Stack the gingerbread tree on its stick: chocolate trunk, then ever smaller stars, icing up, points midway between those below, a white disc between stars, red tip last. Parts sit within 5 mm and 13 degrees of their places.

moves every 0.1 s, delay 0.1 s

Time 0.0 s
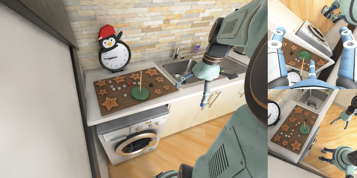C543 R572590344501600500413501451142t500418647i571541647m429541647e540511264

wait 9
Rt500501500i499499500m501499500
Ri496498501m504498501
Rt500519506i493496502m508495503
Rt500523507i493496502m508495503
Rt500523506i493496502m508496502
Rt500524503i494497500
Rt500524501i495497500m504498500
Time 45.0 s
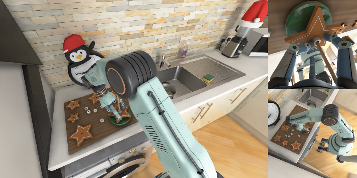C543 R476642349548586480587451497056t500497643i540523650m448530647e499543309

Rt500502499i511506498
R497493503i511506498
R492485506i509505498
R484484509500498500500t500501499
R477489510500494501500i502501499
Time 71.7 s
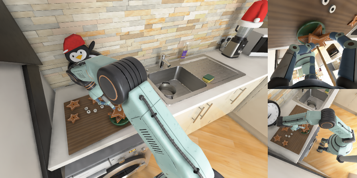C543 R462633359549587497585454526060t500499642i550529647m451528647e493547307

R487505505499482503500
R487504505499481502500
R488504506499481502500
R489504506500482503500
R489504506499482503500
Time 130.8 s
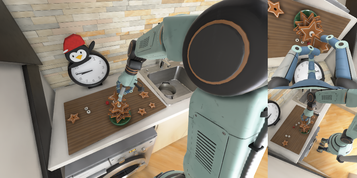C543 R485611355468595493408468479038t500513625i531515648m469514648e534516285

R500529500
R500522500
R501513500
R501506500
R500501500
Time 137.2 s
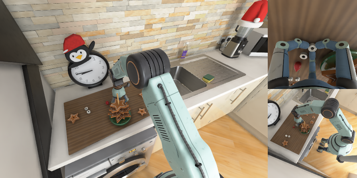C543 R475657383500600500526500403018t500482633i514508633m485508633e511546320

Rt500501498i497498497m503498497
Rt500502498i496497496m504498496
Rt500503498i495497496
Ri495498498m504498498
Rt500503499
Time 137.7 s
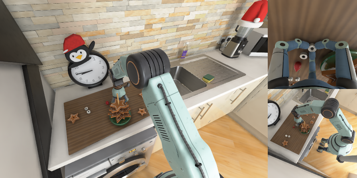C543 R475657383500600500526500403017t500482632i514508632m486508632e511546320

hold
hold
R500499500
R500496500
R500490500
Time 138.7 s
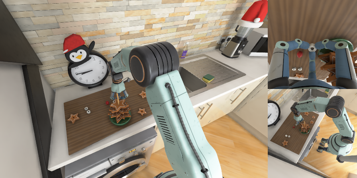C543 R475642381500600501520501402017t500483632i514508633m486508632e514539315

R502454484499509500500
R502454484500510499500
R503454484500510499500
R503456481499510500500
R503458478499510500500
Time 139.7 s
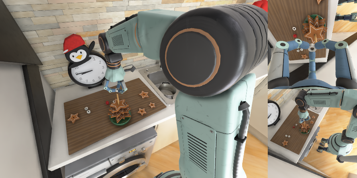C543 R479603354500600501483501401016t500483632i514508632m486508632e528517285

hold
R500501501499500500500
R500500501
R500500500
R499501500
R497502500
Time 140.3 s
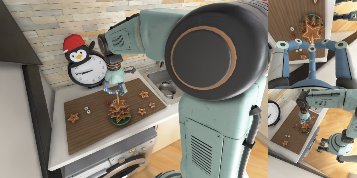C543 R479603353500600500482500402016t500483632i514508632m486508632e528517285

R498504500
R499505500
R500506500
R500507500
R500511500
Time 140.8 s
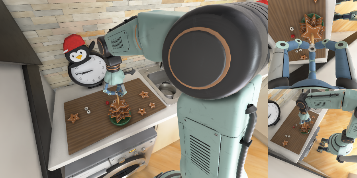C543 R478605353500600500483500402016t500483632i514508632m486508632e527518286

R500517501
R500525500
R500531500
R500532500
R500528501
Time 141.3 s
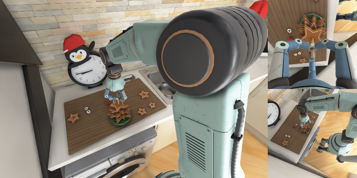C543 R478618353500600500483500402017t500483632i514508633m486508632e525520289

R500520500
R501513500
hold
R500501500
hold
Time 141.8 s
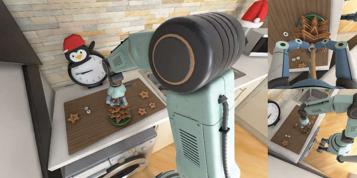C543 R478626353500600500483500402017t500483632i514508633m486508632e523521291

hold
Rt500501499i498498499m502499499
Rt500499500i499500500m501500500
Rt500498500i502501500m498501500
Rt500496500i504502500m496502500
Rt500490500i510506500m490506500
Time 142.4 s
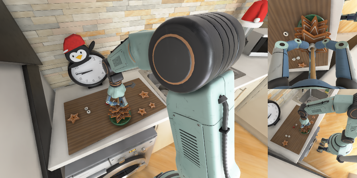C543 R478626353500600500483500402021t500481632i516509633m484509633e523521291

Rt500487500i513508499m487508499
Ri510506500m490506500
Rt500495500m495503500
hold
hold
hold
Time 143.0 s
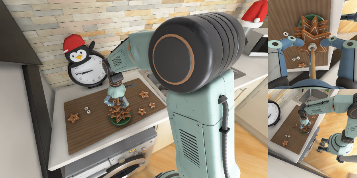C543 R478626353500600500483500402047t500468632i528516633m472516632e523521291

hold
R500496500
R500489500
R500479500
R500470500
R500466500
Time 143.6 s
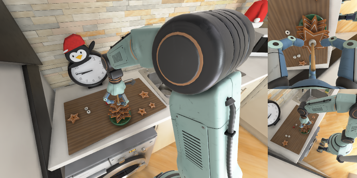C543 R478619353500600500483500402047t500468632i528516633m472516632e525520290

R500465500
R500468500
R500475500
R500485500
R500494500
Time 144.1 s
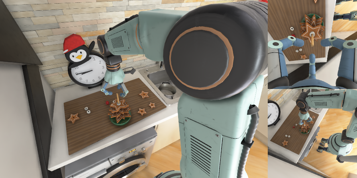C543 R478602353500600500483500402047t500468632i528516633m472516632e528517285

hold
hold
R506495507500505500500
R513490513500511500500
R519492518500515500500
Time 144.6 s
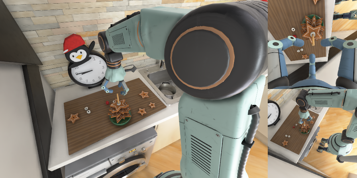C543 R480600355500600500477500403047t500468632i528516633m472516632e528517285

R521497521500516500500
R521504522500517500500
R521511522500518500500
R522518521500518499500
R521523521500518499500
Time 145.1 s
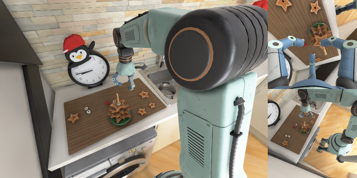C543 R493604368500600499445499416047t500468632i528516633m472516632e529519292

R521526521501518500500
R521526521501518500500
R521526520500517499500
R521526521500517499500
R521526522501518500500
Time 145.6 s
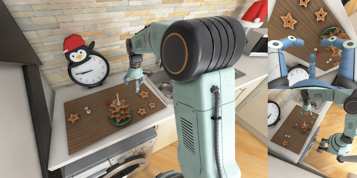C543 R503616378500600499423500437047t500468632i528516633m472516632e530523300

R521526521501518500500
R522526521500518500500
R521526521500518500500
R521526521501518499500
R521526521501517499500
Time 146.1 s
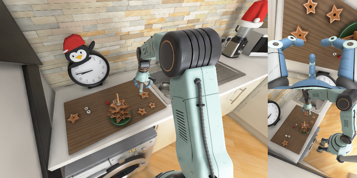C543 R516632391500600500405500470047t500468632i528516633m472516632e532532314

R521526520500517500500
R521525520500517500500
R518522518501515500500
R514517514501512500500
R508509508
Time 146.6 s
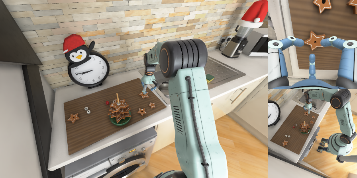C543 R526645401500600500400500498047t500468632i528516633m472516632e535541324

R503503503500502499500
hold
hold
Rt500508501i494497503m506497503
Rt500509505i499500504m501500504
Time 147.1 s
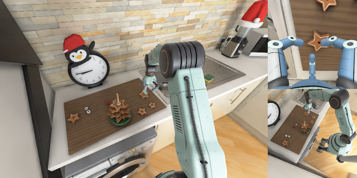C543 R527645402500600500400500500047t500468632i528516633m473516632e535542325

Rt500507507i500500504
Rt500509505i504503504m496502504
Rt500511502i505503504m496502504
Rt500513500m496502504
Rt500514497i505502503m496503503
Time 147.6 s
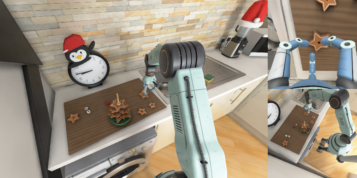C543 R527645402500600500400500500039t500485639i530517640m471517640e535542325

Rt500514497i504502503m496503503
Rt500509498i504502503m495503503
Rt500503502i504503503m496502503
Rt500498506i504503503m496502503
Rt500495508i504503503m496502503
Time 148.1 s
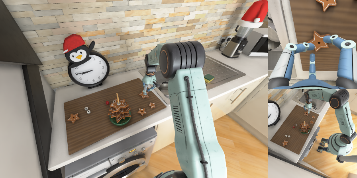C543 R527645402500600500400500500041t500497639i536521644m464521644e535542325

Rt500493507i504502502m495502502
hold
Rm498501501
hold
hold
R500510499
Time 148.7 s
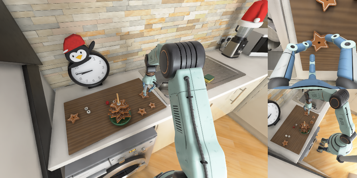C543 R527645402500600500400500500052t500490646i540523646m460523647e535542325

R500519499
R500520500
R500514500
R500508499
hold
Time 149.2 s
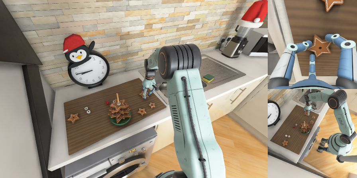C543 R527654401500600500400500500052t500490646i540523646m460523647e535545328

hold
Ri491495500m509495500
Ri492495501m509495501
Ri492495501m509495501
Ri492495501m509495500
Ri491495500m510494499
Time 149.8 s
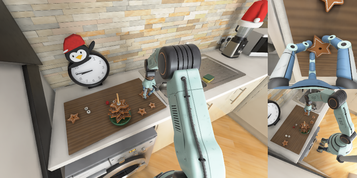C543 R527653401500600500400500500039t500490646i532518647m468518648e535545328

Ri490495499m510494499
Ri489495499m510495499
Ri488496499m512497499
Rm513498498
Ri489497498
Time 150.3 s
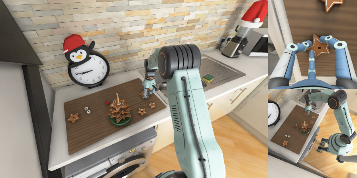C543 R527653401500600500400500500032t500490646i529514649m472514649e535545328

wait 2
R500496500
R500489499
R496477496500497500500
R490466491500494500500
R483460485500490500500
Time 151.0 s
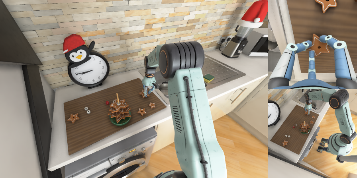C543 R525646400500600500400500497032t500490646i529514649m473513649e535542325

R477458479500486500500
R475457476500485500500
R474458476500485500500
R474458477499485501500
R474458477499485501500
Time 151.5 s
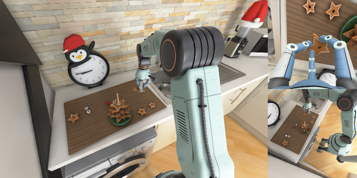C543 R513623389500600501404501472032t500490646i529514649m473513649e532529310

R474458477499485500500
R474460476500484500500
R471463474500484500500
R468468471499484500500
R465477468499484500500
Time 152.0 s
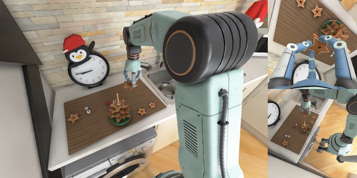C543 R498601375500600501417501445032t500490646i529514649m473513649e530521296

R464484467499484501500
R470492472499487501500
R478498480500491500500
R487501489500495500500
R496500497
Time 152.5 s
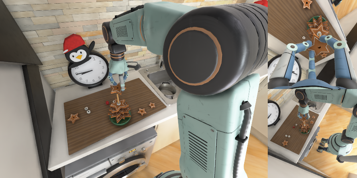C543 R482595360501600501432501427032t500490646i529514649m473513649e528518287

R500500501499500501500
R501500501
hold
R500501499
R500506496499499499500
